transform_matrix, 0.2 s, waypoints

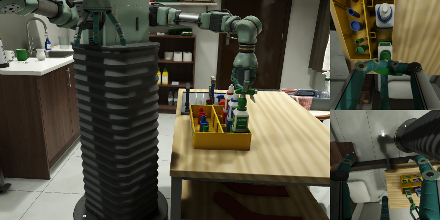R 338 -345 438, 0 0 -100, 0 100 0, 142, tips 0 -82 147, 71 41 147, -71 41 147. L 622 136 237, 0 0 -100, 36 93 0, 13, tips 0 14 143, 9 3 139, -17 -12 145. Base. Camera 1130 -933 525, -62 72 -31, 75 66 1
right matrix: -1.000 0.000 -0.001 0.338 0.000 1.000 0.001 -0.345 0.001 0.001 -1.000 0.438; gripper: 0.142; thumb: 0.000 -0.082 0.147; index: 0.071 0.041 0.147; middle: -0.071 0.041 0.147
left matrix: -0.931 0.364 0.005 0.622 0.364 0.931 0.000 0.136 -0.004 0.002 -1.000 0.237; gripper: 0.013; thumb: 0.000 0.014 0.143; index: 0.009 0.003 0.139; middle: -0.017 -0.012 0.145
base: 0.000 0.000 0.000

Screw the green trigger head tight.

right matrix: -1.000 0.000 0.000 0.339 0.000 1.000 0.000 -0.346 0.000 0.000 -1.000 0.437
left matrix: -0.576 0.818 0.003 0.625 0.818 0.576 -0.002 0.137 -0.003 0.001 -1.000 0.234; gripper: 0.001; thumb: 0.000 0.003 0.137; index: -0.005 -0.007 0.135; middle: 0.003 0.009 0.130
